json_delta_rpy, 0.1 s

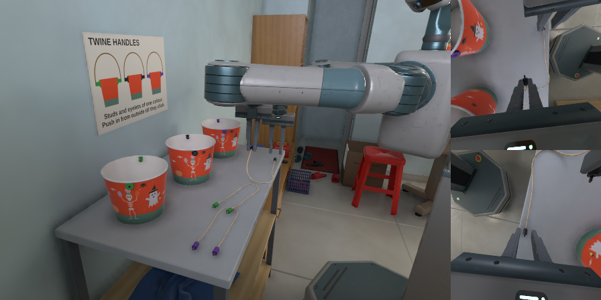R 505 90 52, -1 0 -100, 87 49 0, 29. L 506 258 110, 0 0 -100, -88 -48 0, 12. Base. Camera -95 1045 470, 64 -68 -35, -72 -69 2

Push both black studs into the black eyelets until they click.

{"right": {"position": {"x": 0.0, "y": 0.0, "z": -9.4}, "grip": 0.21}, "left": {"grip": 0.00}}
